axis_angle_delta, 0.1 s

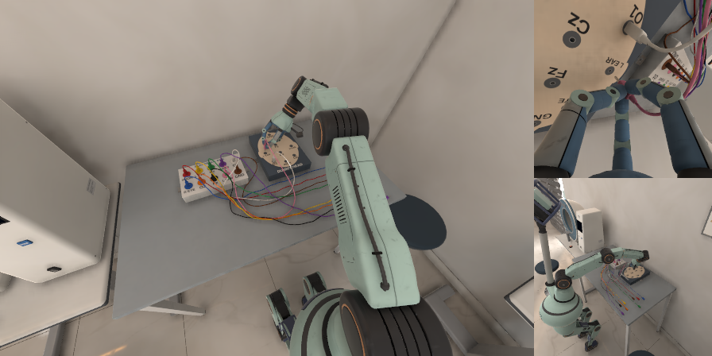R 608 -46 89, -8 61 -79, -10 78 62, 2, tips 0 -3 144, 11 4 146, -11 5 146. Base. Head -22 52. Camera 46 182 629, 57 -23 -79, -37 -93 0

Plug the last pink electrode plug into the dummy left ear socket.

position: 0.0 -0.1 -0.4; rotation: 0.93 -0.37 0.00 0.7; gripper: 0.2; thumb: 0.0 1.0 -0.6; index: -2.0 -0.9 -1.3; middle: 2.1 -0.8 -1.3
base: 0.0 0.0 0.0
